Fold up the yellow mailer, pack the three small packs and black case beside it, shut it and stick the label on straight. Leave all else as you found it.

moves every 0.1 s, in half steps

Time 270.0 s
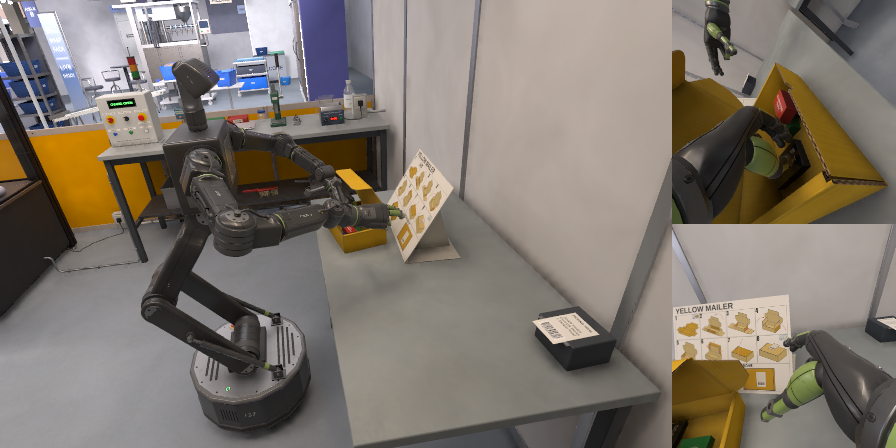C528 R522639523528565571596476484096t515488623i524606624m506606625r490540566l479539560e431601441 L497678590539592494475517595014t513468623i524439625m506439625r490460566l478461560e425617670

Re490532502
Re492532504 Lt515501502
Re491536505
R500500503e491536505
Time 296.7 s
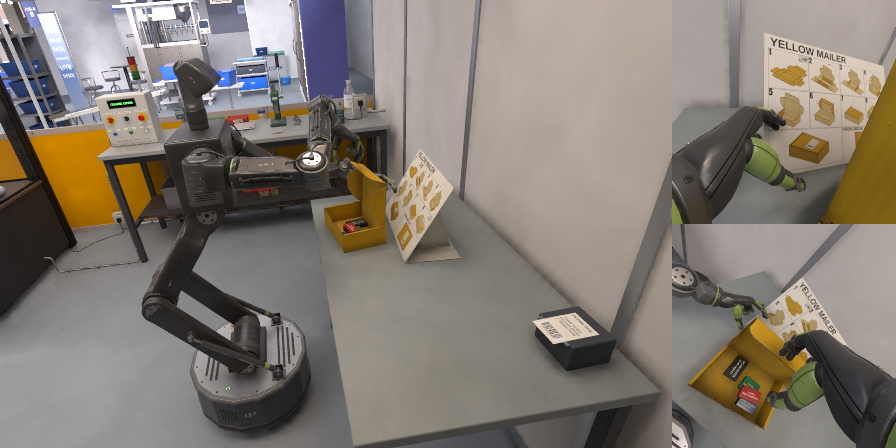C528 R499611588494599490592509538060t515509624i524584626m507584625r490540567l479539560e472590512 L533665619526558423406532492090t515506625i524401625m506401625r490460566l478461560e423640651

R591496553495512503500e490462582 L488516454500518497500e518500471
R577510547497510503500e487482580 L488514457500516497500e518496471
R544532525500506500500 L487510461500512497500e509500479
R512552504 L486512466
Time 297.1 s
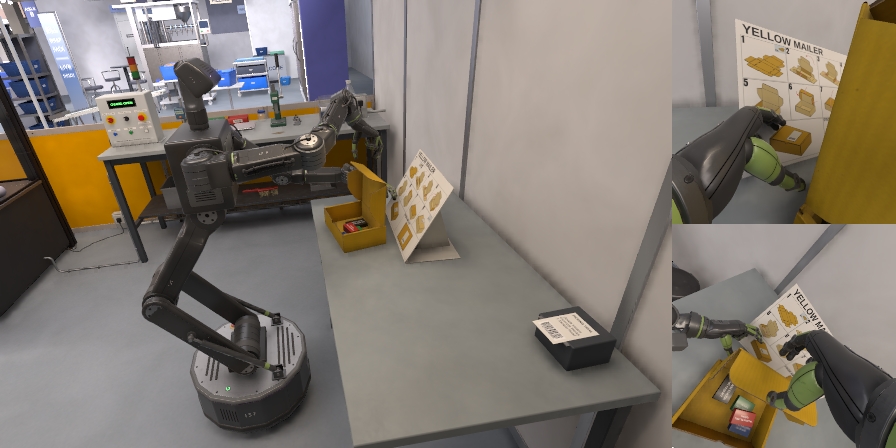C528 R515613598490599487594514531060t515509624i524584626m507584625r490540567l479539560e470584527 L530669610518557420406534503090t515506625i524401625m506401625r490460566l478461560e425641647

R498536496 L491502480
R497512495
L496498499
hold
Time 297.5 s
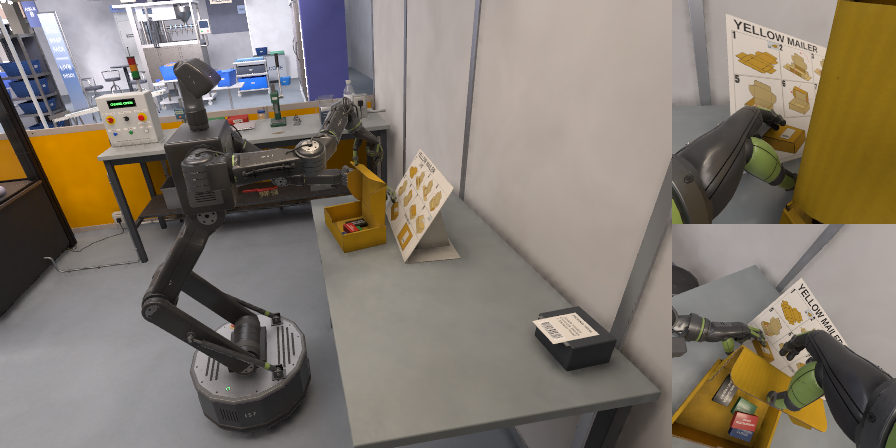C528 R515618598491599488594513531060t515509624i524584626m507584625r490540567l479539560e470588526 L529670608518557420406534503090t515506625i524401625m506401625r490460566l478461560e424642646

hold
R498498499
R498498496 L497494497
R496496492 L494494498
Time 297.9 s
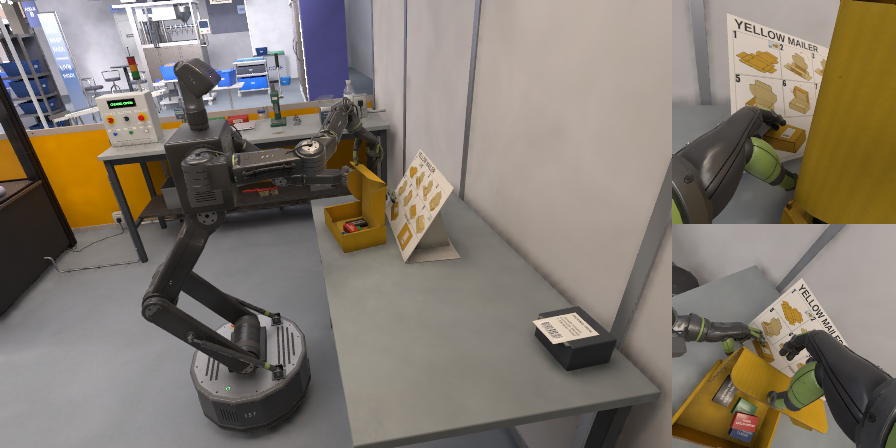C528 R515618598491599488594513531060t515509624i524584626m507584625r490540567l479539560e470588526 L529670608518557420406534503090t515506625i524401625m506401625r490460566l478461560e424642646

L494496498
hold
hold
R482514493
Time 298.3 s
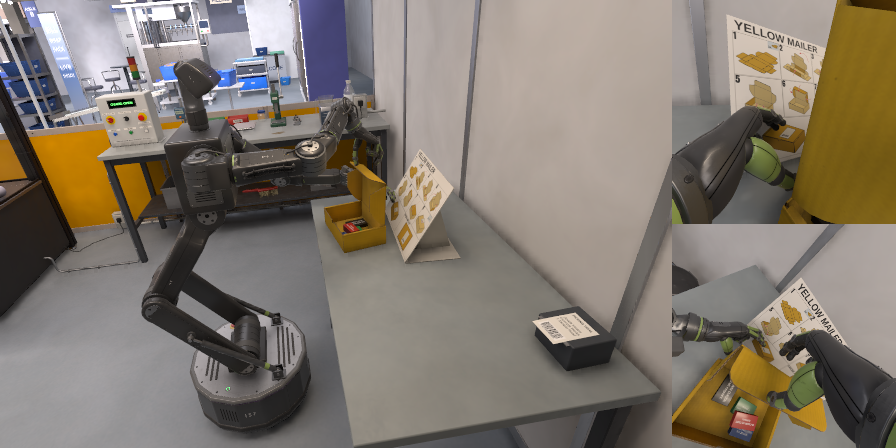C528 R515618597491599488594513531060t515509624i524584626m507584625r490540567l479539560e470588525 L529669608518557420406534503090t515506625i524401625m506401625r490460566l478461560e424643647

R466530488
R460538483
R461538484
R460538486499500502500
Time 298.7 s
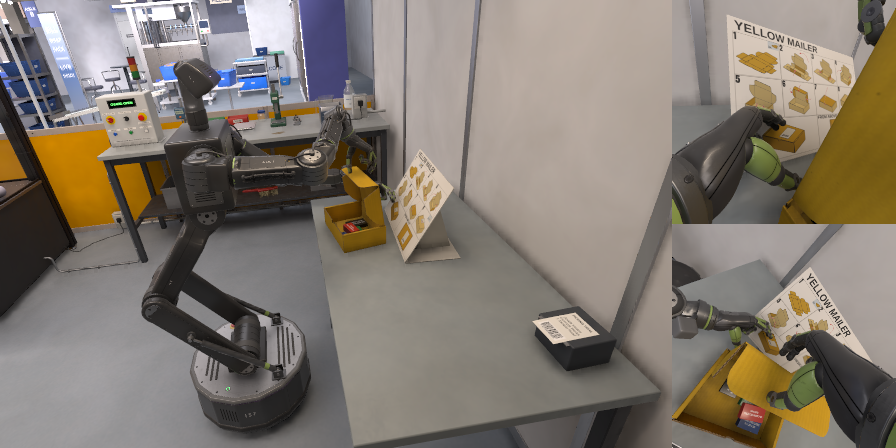C528 R507625595491599488594512531060t515509624i524584626m507584625r490540567l479539560e471594520 L529669608518557420406534503090t515506625i524401625m506401625r490460566l478461560e424643647

R462538487497500503500
R464538487498500506500
R467542486497500510500e499520489
R467542486497500510500
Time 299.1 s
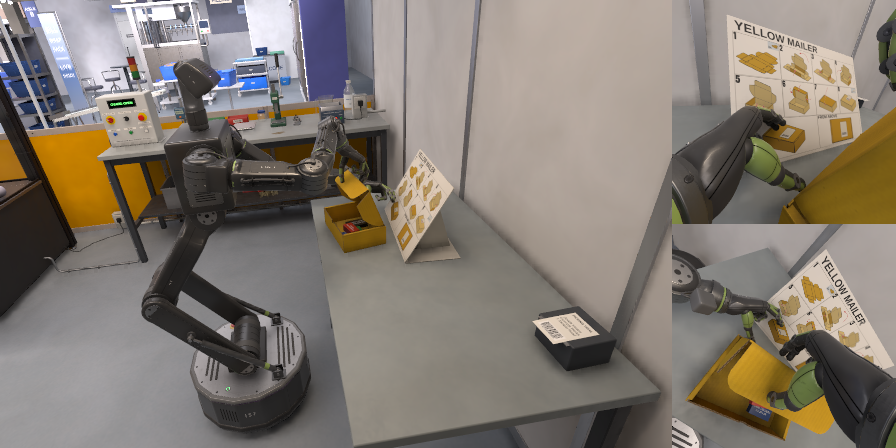C528 R501633593488598487594516531061t515509624i524584626m507584625r490540567l479539560e471599517 L529669608518557420406534503090t515506625i524401625m506401625r490460566l478461560e424643647

R466542488
R464542487502500494500
R466544485504500485500t500501500
R466546485506498477500t500502500
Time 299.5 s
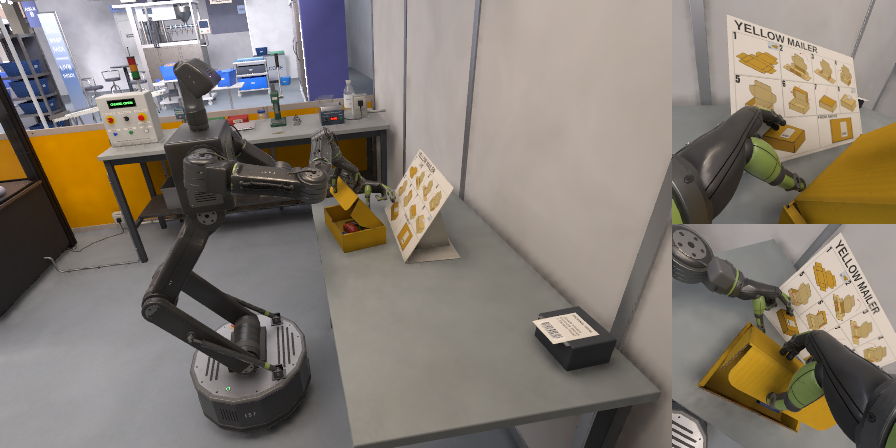C528 R494642590488598486594516530063t515507624i524585626m507585625r490540567l479539560e470605512 L529669608518557420406534503090t515506625i524401625m506401625r490460566l478461560e424643647

R469546488509498474500t500505500m499498500r500500499
R479530491507500482500t500510500i500497500m499496500r500500498l500500498
R493512497r500500497
Ri500497500r500500497l500500497
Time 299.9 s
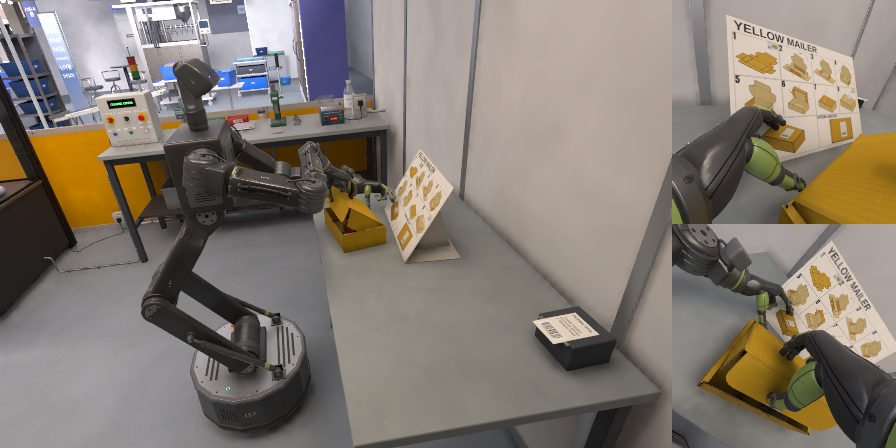C528 R489649589503600492595500531062t515508624i524585625m506585625r490540565l479539558e469610508 L529669608518557420406534503090t515506625i524401625m506401625r490460566l478461560e424642647

Rt500507500i500497500m500495500r500500497
Rm500496500r500500497l500500498
Rl500501498
R500504497m500497500r500501498l500501498
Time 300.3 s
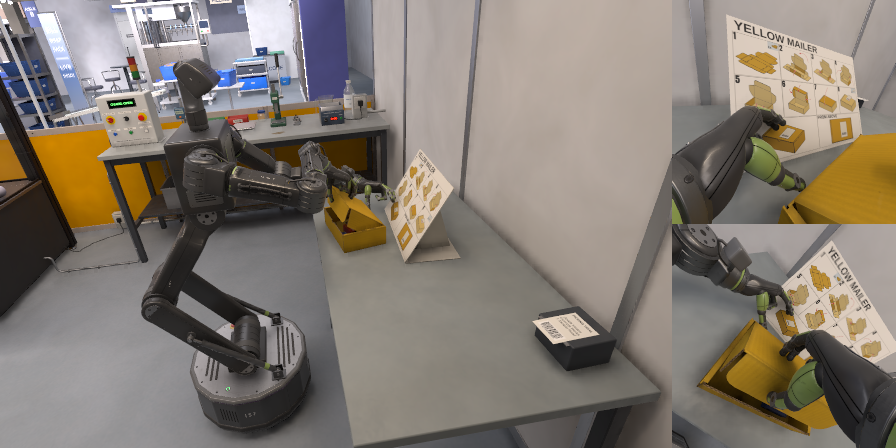C528 R489649589503600491595500531060t515509624i524584625m506584625r490540561l479540555e469610508 L529669608518557420406534503090t515506625i524401625m506401625r490460566l478461560e424642647

R501514498t500505500i500499500m500498500r500501498
R501524498t500504500
R497528497502500494500t500503500i500501500m500500501r500501500
R491530495504500485500t500503500i500502500r500500501l500500501
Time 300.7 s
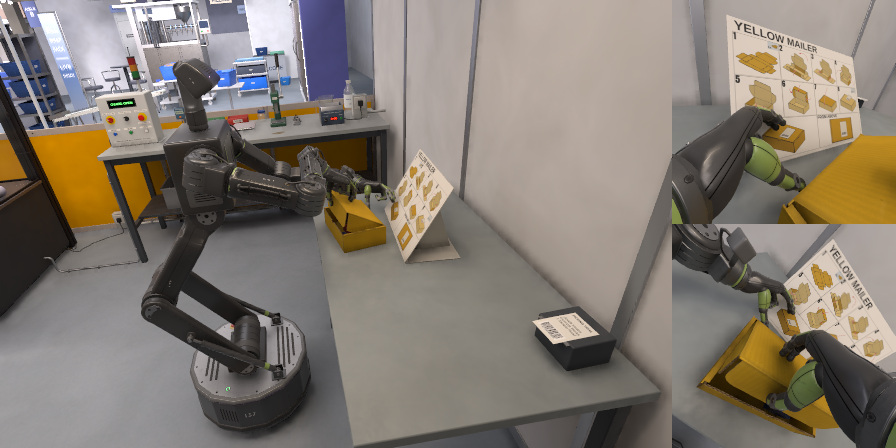C528 R489653589507599493595496531062t514506624i523583625m506583625r490541560l478540554e468613507 L529669608518557420406534503090t515506625i524401625m506401625r490460566l478461560e424642647

R488530493504500483500t501507500i500500501m500500501e494516488
R488528493505500481500t501510500i500498500m500498500e493516489
R488526493507500482500r499501499l501500499e492520488
R484526492504500485500e492520491
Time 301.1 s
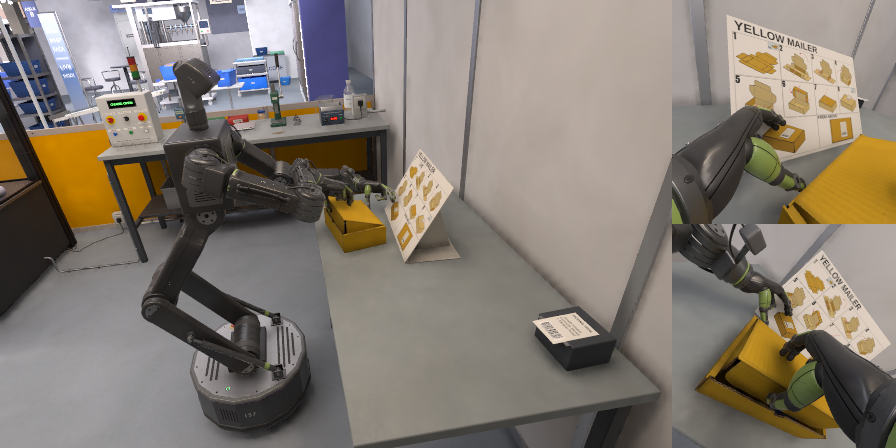C528 R487658588521598498593480531062t515507625i524585625m506584625r490541560l479540555e466616505 L529669608518557420406534503090t515506625i524401625m506401625r490460566l478461560e424642646

R479522491500500497500m500497500
R478514490497500510500t500508500
R476508491494502523500t500509499i500495500m500494500
R478508492489502532500t500509499i500494500m500494500r500501498l500501499
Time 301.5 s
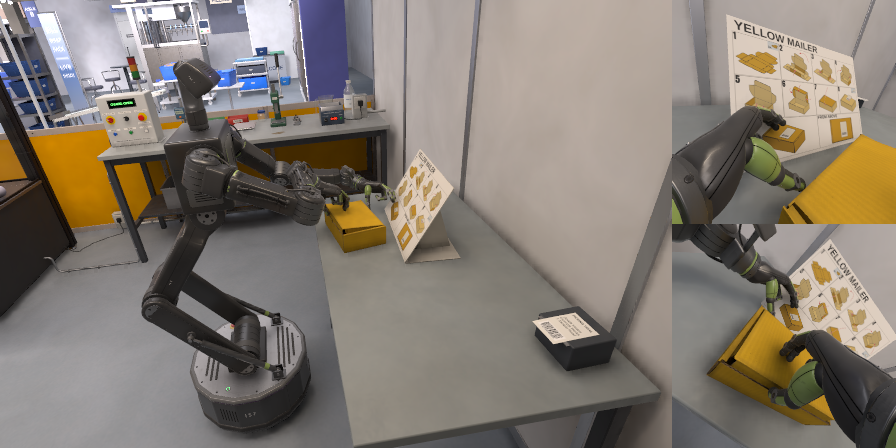C528 R483661586515599495594487530053t515515624i524584625m506582625r490542560l479540554e466618504 L529669608518557420406534503090t515506625i524401625m506401625r490460566l478461560e424642647

R488516496489500532500t500494500i500500501m500503500r500499506l500499505
R497522497491500526500i500501500
R498516499495500516500
R498498499501500498500r500500502
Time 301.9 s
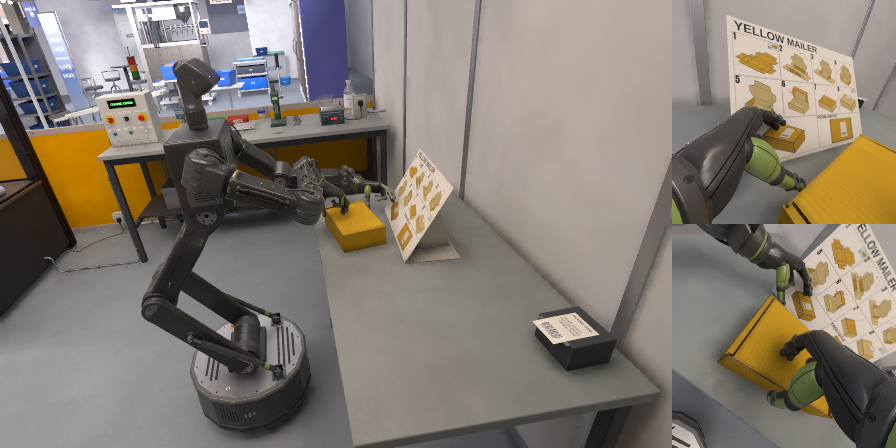C528 R481663586498599490595505530060t515510624i523584625m506585625r490541565l478539559e466618506 L529669608518557420406534503090t515506625i524401625m506401625r490460566l478461560e424642647

Ri501501500
hold
hold
hold
R500502500497500503500
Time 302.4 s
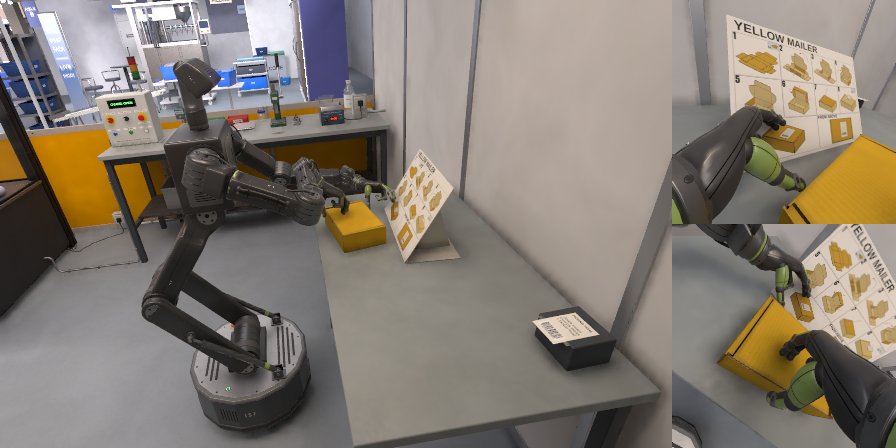C528 R481663586500600491595503530061t515509624i524584625m506585625r490541566l478539559e465619505 L529669608518557420406534503090t515506625i524401625m506401625r490460566l478461560e424642647

R500504500497500507500
Ri500501501
R498506499
hold
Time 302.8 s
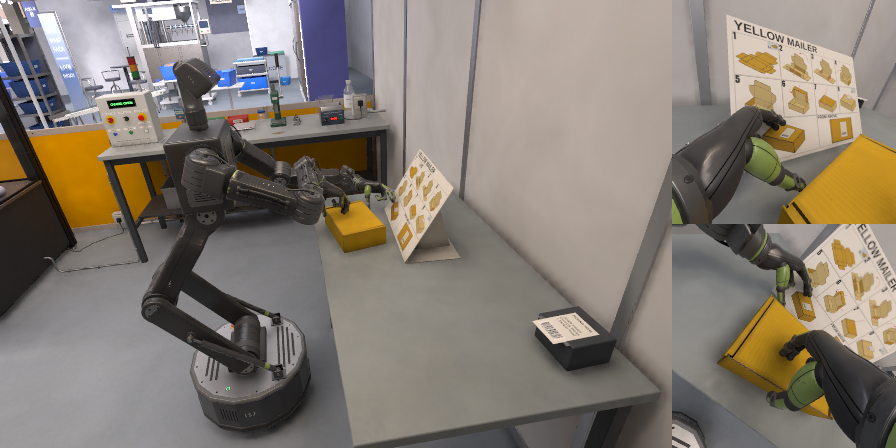C528 R481663586497599490595505530060t515509624i523583626m506585625r490541566l478539559e466619506 L529669608518557420406534503090t515506625i524401625m506401625r490460566l478461560e424642646

hold
R497474497 L498472524
R499444492 L494448549502500501500
R506440461502496501500 L477432548509500502500
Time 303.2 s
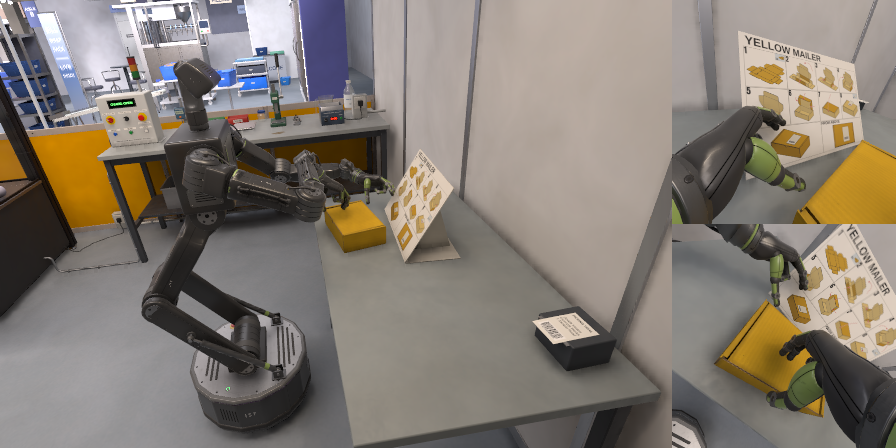C528 R481658586497599490595506530061t515509624i524585626m506585625r490541566l478539559e466616506 L529664613518557420406533503090t515506625i524401625m506401625r490460566l478461560e423641651

R511462424503492500500e500476415 L455432527517500504500
R515480399506490499500 L437434505526500509500
R518490389506488499500 L425440485531500510500
R518498389506488499500 L421442480534500509500
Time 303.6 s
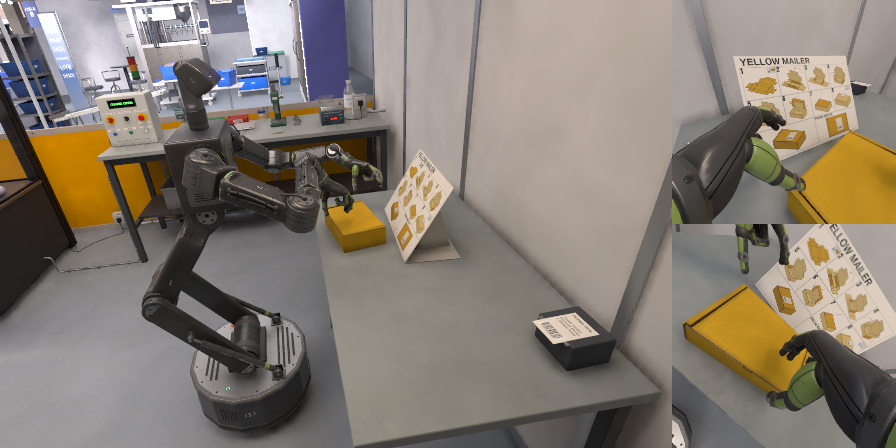C528 R485652564498600493592504538061t515509624i524585626m506585625r490541566l478539559e464613484 L514650616514574434404527509090t515506625i524401625m506401625r490460566l478461560e413635668

R518498389506490499500 L420444481534502509500
R520498390506490499500e439474381 L421444483534502509500
R520496390506490499500e430470389 L427448482531500510500
R517496390506488499500e423464399 L455466489519500505500
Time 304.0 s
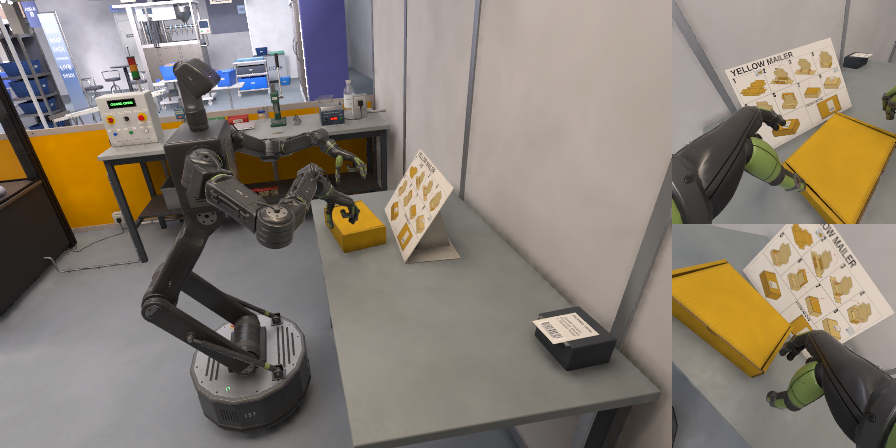C528 R490652540499600497589502546061t515509624i524585626m506585625r490541566l478539559e450608458 L499640614510588454403518514090t515506625i524401625m506401625r490460566l478461560e408625678

R515498399506490499500 L483486496
R512498438504494498500 L497498497500502503500
R505498478 L500498500
hold
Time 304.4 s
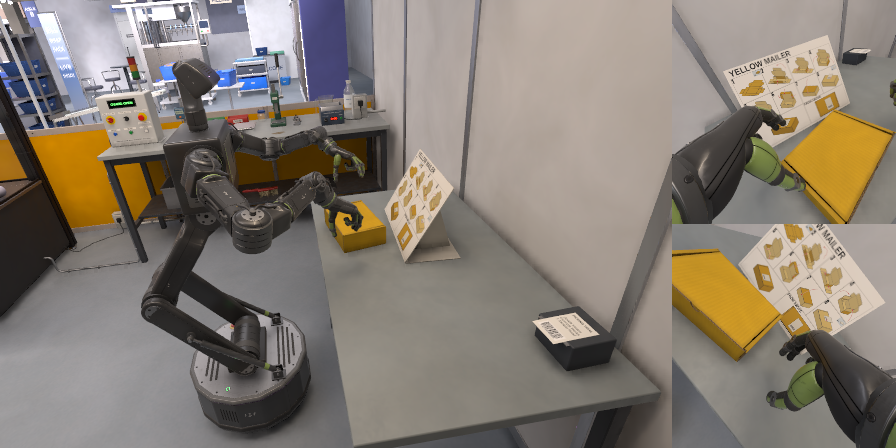C528 R492652529500600500587500550061t515509624i524585626m506585625r490541566l478539559e439603446 L498639613509589455403517515090t515506625i524401625m506401625r490460566l478461560e409624678

hold
hold
hold
R497498500
hold
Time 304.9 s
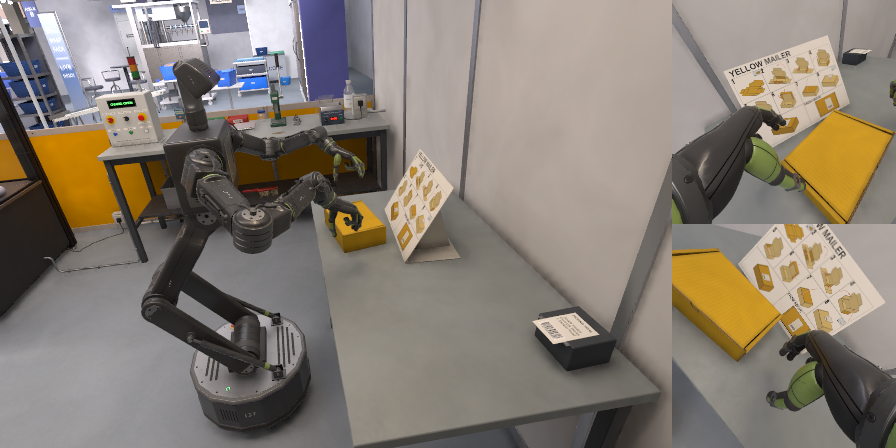C528 R492652530500600500587500549061t515509624i524585626m506585625r490541566l478539559e439603446 L498639614509589454403517515090t515506625i524401625m506401625r490460566l478461560e409624678

R497498503
hold
R497498500
hold
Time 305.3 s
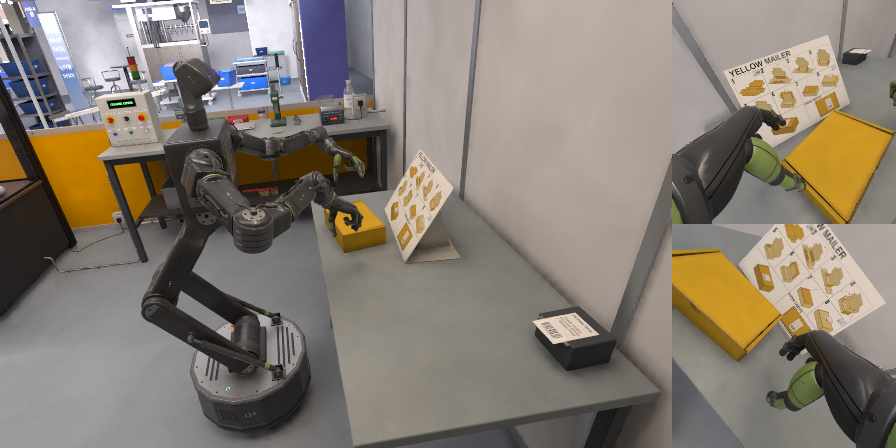C528 R492652530500600500587500549061t515509624i524585626m506585625r490541566l478539559e439603447 L498639614509589454403517515090t515506625i524401625m506401625r490460566l478461560e409624678

B501497502
B504488508
B509475517
B514463525
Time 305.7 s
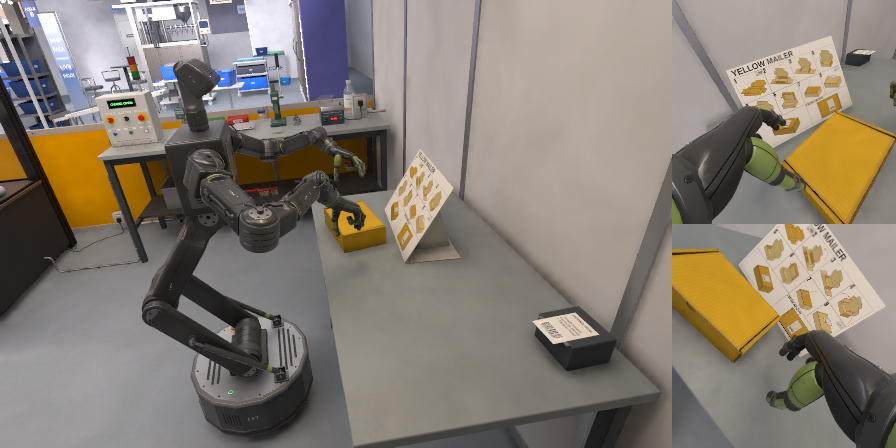C528 R496652529500600499585500552061t515509624i524585626m506585625r490541566l478539559e445603443 L499639613510588454402517511090t515506625i524401625m506401625r490460566l478461560e409624674

B518453531
B520446536
B521443539
B522443539
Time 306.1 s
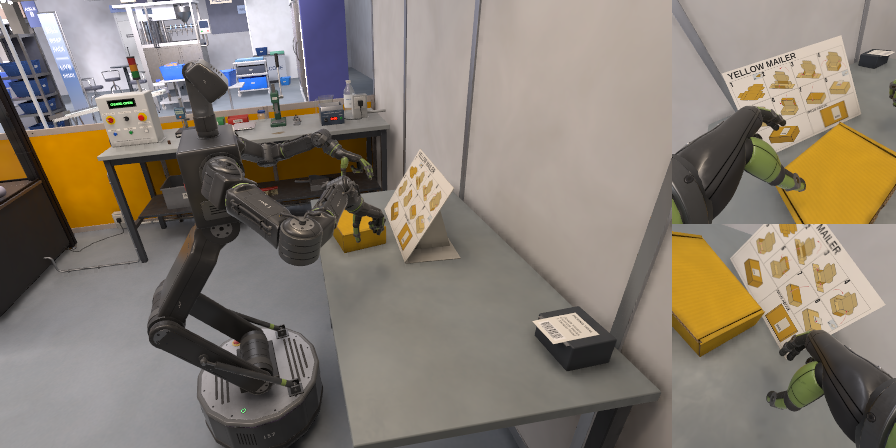C528 R512652519500600500579500561061t515509624i524585626m506585625r490541566l478539559e469603431 L507639603515589456401517501090t515506625i524401625m506401625r490460566l478461560e409624657

B521447537
B518453532
B514462526
B510473519
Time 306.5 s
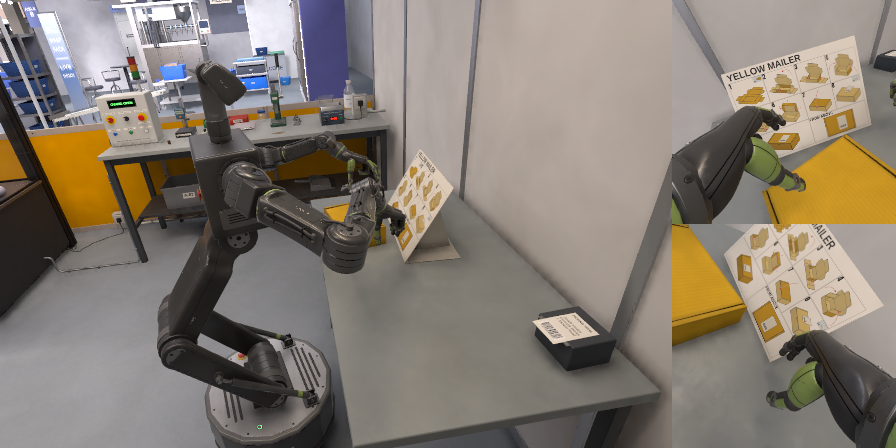C528 R525653515500600500574500568061t515509624i524585626m506585625r490541566l478539559e493603423 L513640598518589458402517493090t515506625i524401625m506401625r490460566l478461560e410624642

B505486510
hold
hold
hold
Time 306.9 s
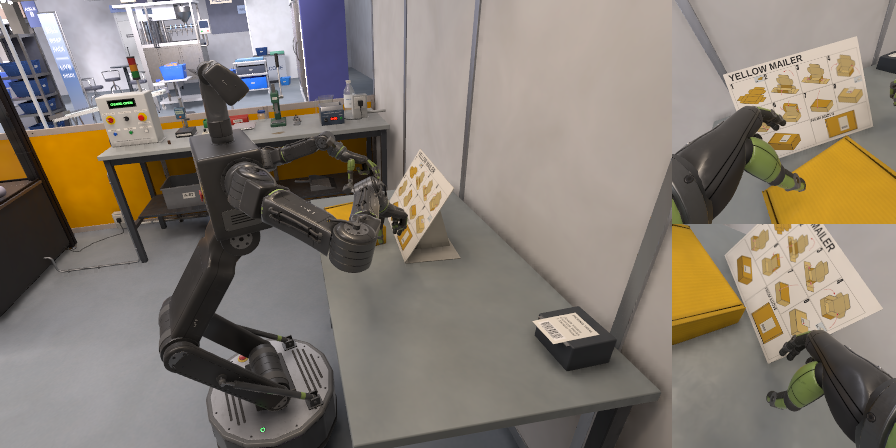C528 R526652515500600500572500569061t515509624i524585626m506585625r490541566l478539559e497603422 L513639598519588458402517491090t515506625i524401625m506401625r490460566l478461560e410624639

hold
hold
hold
hold
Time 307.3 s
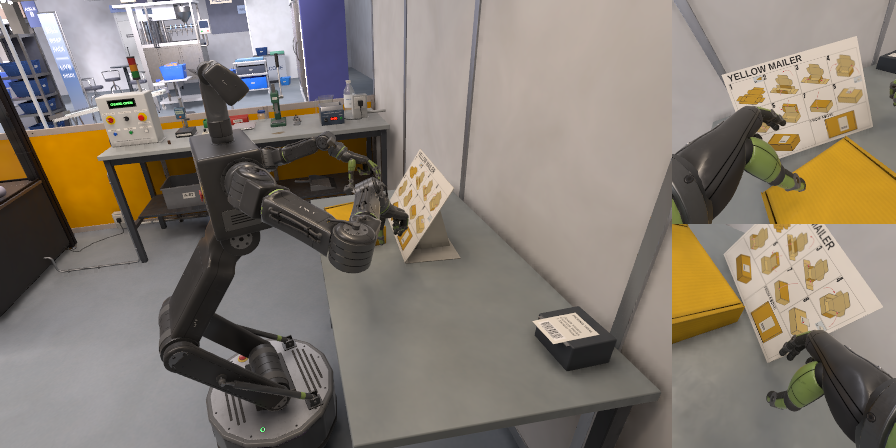C528 R527652514500600500573500569061t515509624i524585626m506585625r490541566l478539559e497603421 L513639597519589458402517491090t515506625i524401625m506401625r490460566l478461560e411624639

hold
hold
R505498497t500501500i500501500m500499501
R539502480502506491500t500512500i500490500m500488501
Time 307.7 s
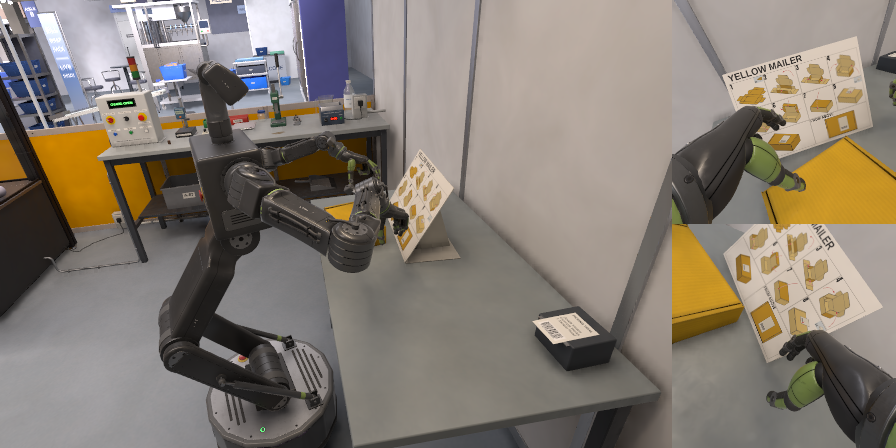C528 R529652514501600500573499569060t515509624i524585626m506584625r490541566l478539559e496603421 L513639598519589458402517491090t515506625i524401625m506401625r490460566l478461560e411624639

R577504462505512484500m500488500
R595506453508516481500t500511500i500490500m500493500
R597504453506516479500t500503500i500494500m500496500
R596504454506516479500i500496499
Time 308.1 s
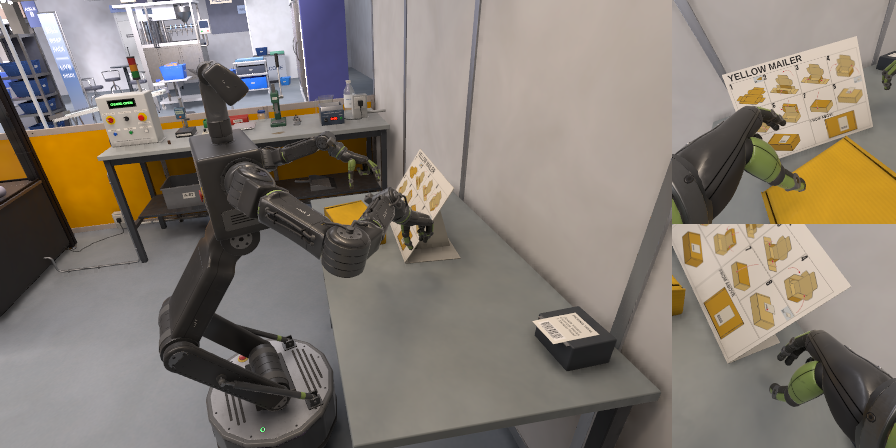C528 R547654506513599503579488561038t515521625i524574626m506574626r490541566l478539559e493603417 L513639598519589458402517491090t515506625i524401625m506401625r490460566l478461560e411624639

R598504456506514479500t500508498i499493498m500493498r500500499l501500499
R596506454506514479500t500501500i500499500m500499500r500499500l500500501
R596506454506516479500i500501500
R595506453508516478500r500500501l500500501
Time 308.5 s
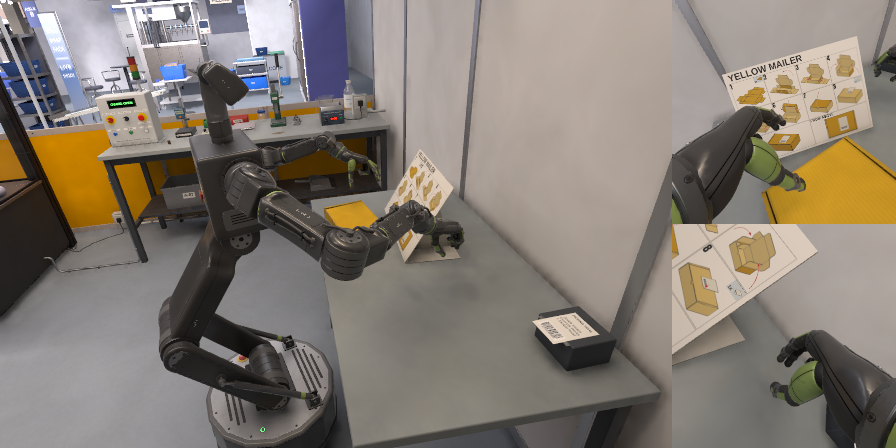C528 R572656495529595506582471549034t515523624i524571625m506571625r490540566l478539560e493605417 L513639598519589458402517491090t515506625i524401625m506401625r490460566l478461560e411624639

R588506448508516478500m500501500e504512508
R575506432506518477500
R558504416505518475500
R531506402503516477500
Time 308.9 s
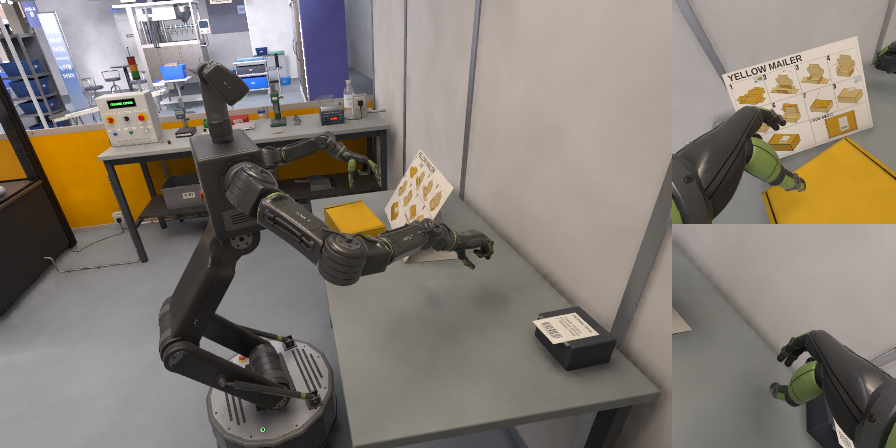C528 R588657479545589505582456537035t515522625i524572625m506572625r490540566l478539560e491608417 L513639598519589458402517491090t515506625i524401625m506401625r490460566l478461560e411624639

R510506395502516476500
R500506392500516477500
R496506394502516478500
R496504394502514478500
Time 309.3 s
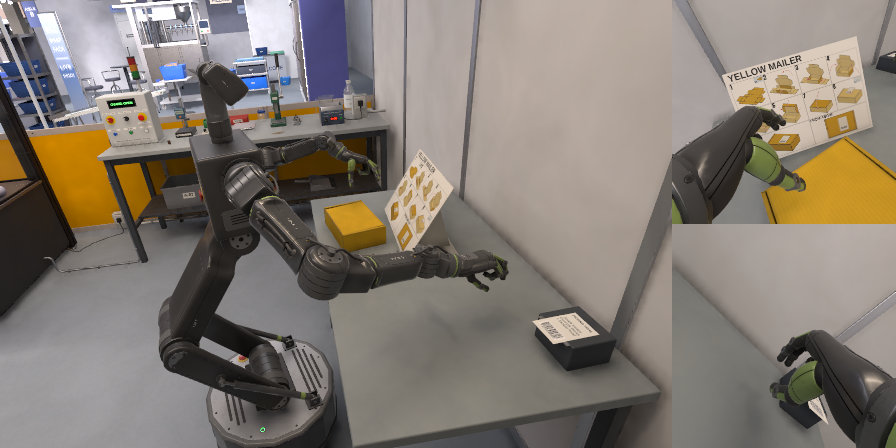C528 R589659455559580500577443527035t515522625i524572625m506572625r490540566l478539560e482610409 L513639597519589458402517491090t515506625i524401625m506401625r490460566l478461560e411624639

R495506393500514477500e459506474
R495506393499516479500
R495506395501516480500
R496506394502514478500
